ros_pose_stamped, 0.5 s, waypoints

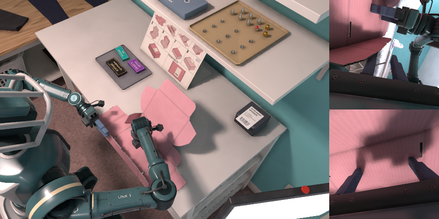R 432 -86 815, 1 0 -100, 1 -100 0, 110. L 327 53 889, 11 -96 -25, 3 -25 97, 32. Base. Camera 138 -610 1965, 36 45 -81, 79 -62 0
right_pose: {position: {x: 0.4319, y: -0.0857, z: 0.8149}, orientation: {x: 1.000, y: 0.005, z: 0.004, w: 0.000}}
right_gripper: {position: 0.1096}
left_pose: {position: {x: 0.3265, y: 0.0533, z: 0.8892}, orientation: {x: 0.789, y: 0.044, z: 0.034, w: 0.611}}
left_gripper: {position: 0.0322}
base: {forward: 0.0000, left: 0.0000, turn_left: 0.000}

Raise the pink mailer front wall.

right_pose: {position: {x: 0.4293, y: -0.0886, z: 0.8047}, orientation: {x: 1.000, y: 0.007, z: -0.003, w: 0.005}}
left_pose: {position: {x: 0.3640, y: 0.0541, z: 0.8653}, orientation: {x: 0.854, y: 0.055, z: 0.034, w: 0.515}}
left_gripper: {position: 0.0172}
